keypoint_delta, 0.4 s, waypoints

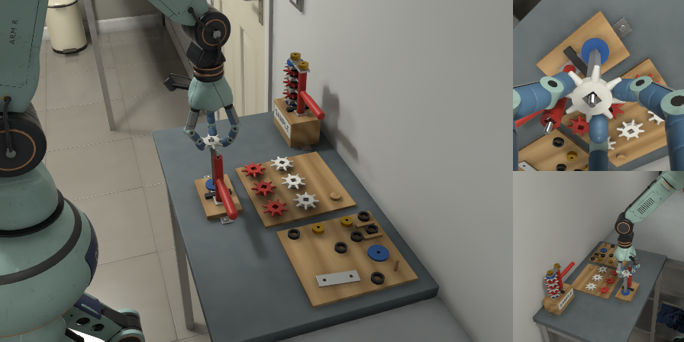R -95 626 931, 0 100 0, 76 0 65, 35, tips 0 -30 147, 17 12 146, -22 13 145. Base. Camera 771, 0 61 79, 100 0 0

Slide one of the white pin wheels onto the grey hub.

R500530500511500510489500491t500504499i497494498m499499500 B500500500
